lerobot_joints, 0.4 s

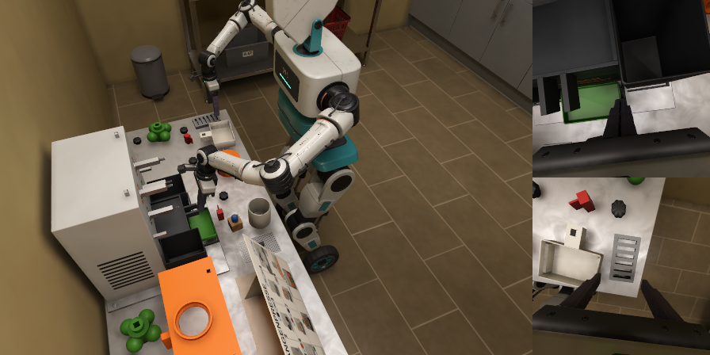R joints 78 87 -103 116 -102 68 30, 332 -420 80, 0 0 -100, 3 -100 0, 94. L joints 77 27 -100 86 -117 70 66, 542 131 57, 25 5 -97, -1 -100 -6, 2. Torso joints 362. Base. Camera 611 1007 1190, -24 -62 -75, -93 36 0
{"right_j1.pos": 78.4, "right_j2.pos": 86.7, "right_j3.pos": -103.0, "right_j4.pos": 116.1, "right_j5.pos": -102.0, "right_j6.pos": 68.3, "right_j7.pos": 30.0, "right_grip.pos": 73, "left_j1.pos": 76.6, "left_j2.pos": 26.7, "left_j3.pos": -100.0, "left_j4.pos": 86.3, "left_j5.pos": -116.5, "left_j6.pos": 70.0, "left_j7.pos": 66.5, "left_grip.pos": 2, "t1.pos": 361.7, "forward.pos": 0.0, "left.pos": 0.0, "turn_left.pos": 0.0}

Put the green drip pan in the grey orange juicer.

{"right_j1.pos": 78.4, "right_j2.pos": 86.8, "right_j3.pos": -103.0, "right_j4.pos": 116.1, "right_j5.pos": -102.0, "right_j6.pos": 68.3, "right_j7.pos": 30.0, "right_grip.pos": 74, "left_j1.pos": 74.9, "left_j2.pos": 24.6, "left_j3.pos": -100.9, "left_j4.pos": 83.4, "left_j5.pos": -118.6, "left_j6.pos": 69.0, "left_j7.pos": 67.4, "left_grip.pos": 0, "t1.pos": 361.7, "forward.pos": 0.0, "left.pos": 0.0, "turn_left.pos": 0.0}
